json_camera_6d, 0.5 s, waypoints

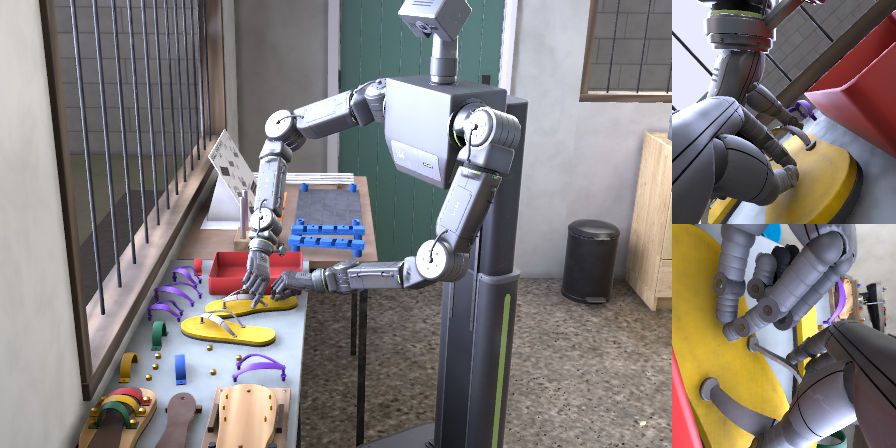R -223 187 2031, -50 86 9, 39 31 -87, 56, tips 13 -7 104, 13 86 105, 5 37 63, -8 34 55, -18 33 50. L -153 192 2058, -63 71 31, 77 62 14, 0, tips 13 -39 102, 13 -49 106, 5 -37 62, -8 -34 55, -18 -33 50. Base. Camera 894, 1 -94 -34
{"right": {"position": [-0.223, 0.187, 2.031], "rotation": [0.778, 0.395, 0.488, 0.386, 0.313, -0.868], "gripper": 0.056, "thumb": [0.013, -0.007, 0.104], "index": [0.013, 0.086, 0.105], "middle": [0.005, 0.037, 0.063], "ring": [-0.008, 0.034, 0.055], "little": [-0.018, 0.033, 0.050]}, "left": {"position": [-0.153, 0.192, 2.058], "rotation": [0.096, -0.329, 0.940, 0.771, 0.621, 0.139], "gripper": 0.000, "thumb": [0.013, -0.039, 0.102], "index": [0.013, -0.049, 0.106], "middle": [0.005, -0.037, 0.062], "ring": [-0.008, -0.034, 0.055], "little": [-0.018, -0.033, 0.050]}, "base": [0.000, 0.000, 0.000]}

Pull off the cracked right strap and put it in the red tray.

{"right": {"position": [-0.225, 0.188, 2.031], "rotation": [0.779, 0.395, 0.488, 0.385, 0.313, -0.868], "gripper": 0.048, "thumb": [0.013, -0.002, 0.104], "index": [0.013, 0.080, 0.105], "middle": [0.005, 0.036, 0.063], "ring": [-0.008, 0.034, 0.055], "little": [-0.018, 0.033, 0.050]}, "left": {"position": [-0.153, 0.198, 2.060], "rotation": [0.096, -0.326, 0.940, 0.774, 0.618, 0.136], "gripper": 0.021, "thumb": [0.015, -0.008, 0.107], "index": [0.013, -0.047, 0.106], "middle": [0.005, -0.037, 0.062], "ring": [-0.008, -0.033, 0.056], "little": [-0.018, -0.033, 0.051]}, "base": [0.000, 0.000, 0.000]}
